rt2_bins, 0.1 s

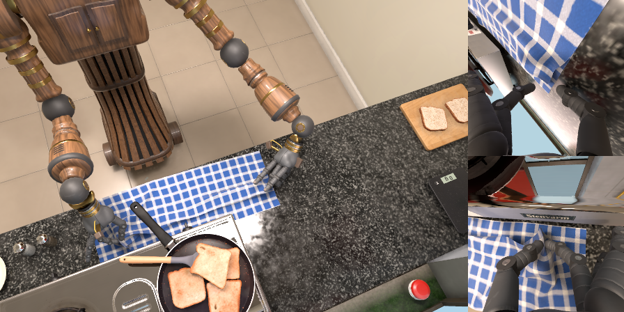R 697 -151 66, 54 17 -82, 18 -98 -9, 1, tips 0 -13 145, 23 100 131, 0 5 147, -23 96 135. L 703 416 33, 50 -54 -67, -10 73 -67, 34, tips 0 26 144, 23 -103 129, 0 -26 147, -23 -103 129. Camera 976 56 1257, -32 20 -93, 37 93 7

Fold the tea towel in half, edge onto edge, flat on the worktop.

0 128 128 128 128 128 128 255 128 128 128 128 128 128 128 128 128 128 128 128 128 128 127 128 128 128 185 128 128 128 128 128 128 128 128 128 128 128 128
